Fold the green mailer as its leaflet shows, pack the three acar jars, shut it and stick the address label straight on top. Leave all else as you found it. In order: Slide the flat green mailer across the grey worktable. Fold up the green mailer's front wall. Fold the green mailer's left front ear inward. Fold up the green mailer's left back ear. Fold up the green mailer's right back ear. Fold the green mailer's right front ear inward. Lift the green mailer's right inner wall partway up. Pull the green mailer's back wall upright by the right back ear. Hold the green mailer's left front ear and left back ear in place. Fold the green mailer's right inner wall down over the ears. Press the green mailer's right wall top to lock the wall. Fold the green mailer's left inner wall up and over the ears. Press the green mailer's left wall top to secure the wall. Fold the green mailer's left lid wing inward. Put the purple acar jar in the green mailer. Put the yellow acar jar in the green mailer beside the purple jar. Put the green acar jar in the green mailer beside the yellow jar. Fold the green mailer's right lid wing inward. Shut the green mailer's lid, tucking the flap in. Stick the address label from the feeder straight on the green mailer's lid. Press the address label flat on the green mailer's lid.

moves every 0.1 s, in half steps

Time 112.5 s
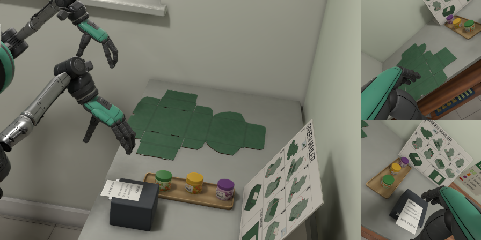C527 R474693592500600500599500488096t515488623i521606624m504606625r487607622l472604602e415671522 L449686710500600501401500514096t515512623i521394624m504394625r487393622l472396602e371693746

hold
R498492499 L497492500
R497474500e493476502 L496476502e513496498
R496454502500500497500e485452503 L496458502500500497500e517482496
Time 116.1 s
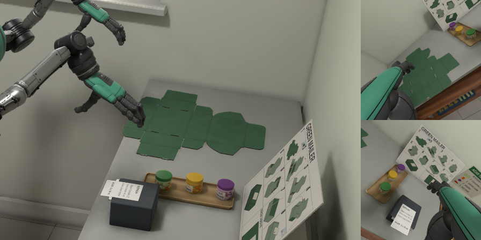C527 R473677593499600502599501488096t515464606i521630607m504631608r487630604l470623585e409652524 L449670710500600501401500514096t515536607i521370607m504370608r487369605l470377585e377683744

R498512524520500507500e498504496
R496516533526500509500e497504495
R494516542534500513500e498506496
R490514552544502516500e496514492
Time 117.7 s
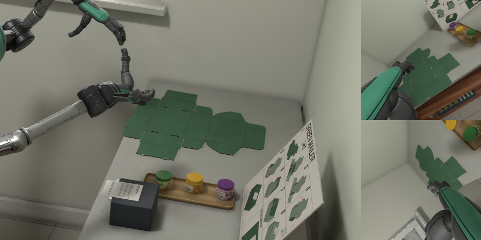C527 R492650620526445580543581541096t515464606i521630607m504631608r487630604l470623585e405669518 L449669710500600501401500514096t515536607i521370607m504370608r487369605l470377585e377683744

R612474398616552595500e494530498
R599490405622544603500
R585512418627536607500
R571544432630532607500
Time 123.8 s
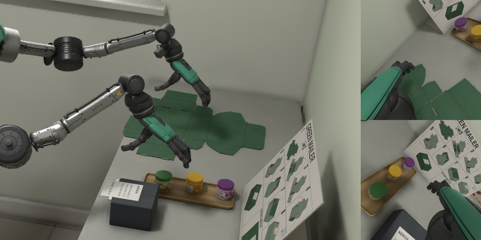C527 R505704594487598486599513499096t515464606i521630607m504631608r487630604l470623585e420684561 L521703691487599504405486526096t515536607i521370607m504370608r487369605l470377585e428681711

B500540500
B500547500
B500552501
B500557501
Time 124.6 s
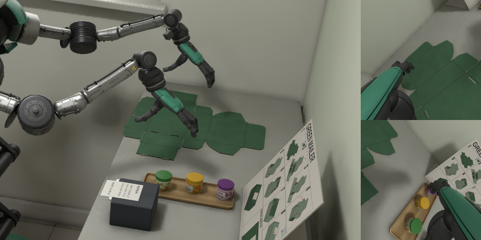C527 R511704640487598486599514500096t515464606i521630607m504631608r487630604l470623585e426684605 L527704736487599504404486526096t515536607i521370607m504370608r487369605l470377585e433681755

B500560501
B499556501
B499551500
B500545500
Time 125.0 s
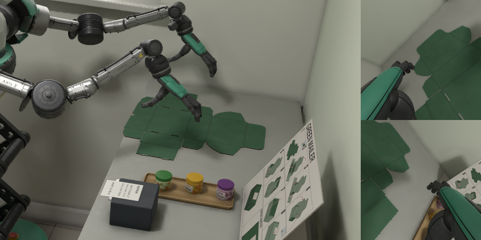C527 R514704664486598486599514500096t515464606i521630607m504631608r487630604l470623585e428684629 L530704760487599503404486526096t515536607i521370607m504370608r487369605l470377585e436681778

B500538500
B500529500
B500520500
B500511500
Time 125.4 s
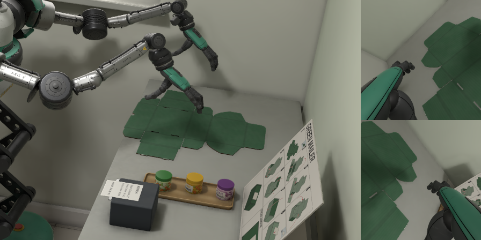C527 R515704677486598486599514500096t515464606i521630607m504631608r487630604l470623585e430684642 L532704773487599503404486526096t515536607i521370607m504370608r487369605l470377585e437681791

hold
hold
hold
hold
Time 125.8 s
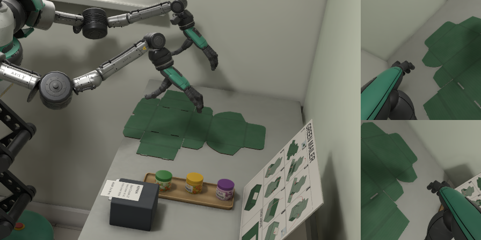C527 R515703676487598486599514500096t515464606i521630607m504631608r487630604l470623585e430684642 L531704773487599504404486526096t515536607i521370607m504370608r487369605l470377585e437681792

hold
R500508503t500503503i500497503m500497503r500498503l501499502 L500510503t500497503i500504504m500502503r500504503l501501502
R500518500t500502502i500498501m500499501r500494506l501497504 L500518500t500497502i500504502m500501500r500507506l501504504
R501524498t500509506i500495503m500496501l501497504 L501522498t500490506i500508504m500503501r500507506l501504504
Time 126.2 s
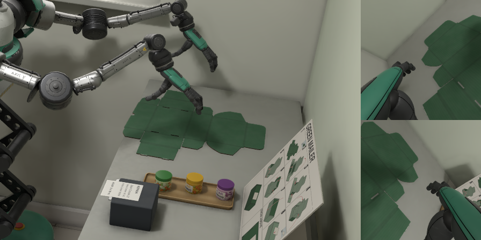C527 R515705677487598486599514500096t515465608i521628609m504629610r487628607l470622587e430685643 L531706773487599503404486526096t515534609i521373610m504371610r487373608l470379588e437682792

R503524500t500503503i500495504m500495504l501497504 L503522500t500497504i500506505m500505504r500504503l501503503
R502524501t500507506i500491508m500490508r500494504l501495505 L503522500t500493506i500502503m500510509r500506504
R502522501t500505505i500501500m500501500r500498502l501498502 L502524501t500494505i500504503m500510509r500506504l501504504
R502522501t500509506i500495502m500498500r500496503l500498501 L502522501t500492504i500506504r500505504l501507507
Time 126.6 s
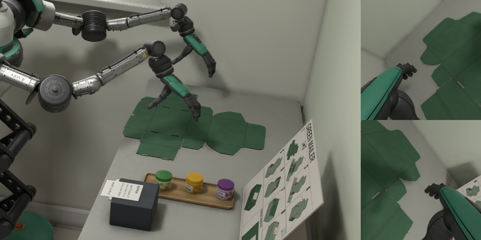C527 R516710677486598486599514500096t515473614i521621614m504622615r487622612l472616593e429687643 L532711773487599503404486526096t515526616i521379614m504381617r487380613l471382591e437684792

R503522500t500499499i500495503m500495503r500496503l500495504 L502522501t500494504i500508506m500505504r500505503l500504504
R502524501t500501501i500490508m500489509r500491506l500495504 L503522500t500495503i500510506m500506503r500505503l500504503
R502522501t500507504i500491507m500490508l500494504 L503522500t500495503i500506504m500506503r500507505l500507505
R502522501t500510506i500489507m500488507r500490506l500494504 L503522500t500494503i500505503m500506503r500504503l500505504
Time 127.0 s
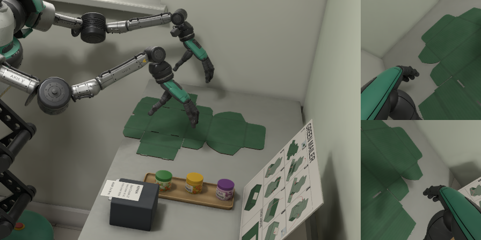C527 R516715677486598486599514500096t515478618i521613621m504614621r487614618l473607600e429689643 L533715773487599503405486526096t515518620i521389621m504388622r487387618l472390598e436686791

R503522500t500508505m500493504l499495503 L502522501t500494503i500506503m500507503r500506503l500506505
R502524501t500507503i500494502m500495502r500494502l499497502 L502524501i500506503m500505502r500506502
R502522501t500507503i500494502m500493501r500494501l499497502 L502522501t500495502i500507503m500506501r500508502l500507504
R502522501t500506502i500492501m500495500r500495500l500498501 L502522501t500494502i500509502m500506501r500510501l501507504
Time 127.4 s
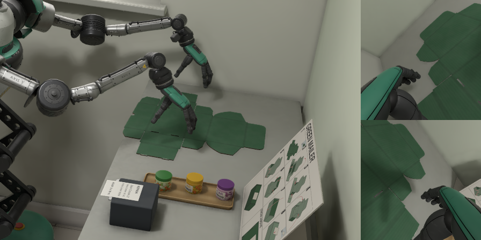C527 R517720677486598486599514500096t515488623i521603625m504605625r488605622l472600605e428691643 L533720773487599503404486526096t515512623i521396625m504395625r488395621l472397603e436687791

R503522500t500507501i500492501m500494500r500493500l500496502 L502522501t500494501i500505501m500508500l501506503
R502524501t500506501m500495500 L502524501t500493501i500504500m500505500l500504502
R502522501t500507500i500495500m500493500r500494500l500497501 L502522501t500494500i500505499m500506500r500504500l500503502
R502522501r500495500l500496502 L503522500t500491499i500509499m500505500r500504500l500506502
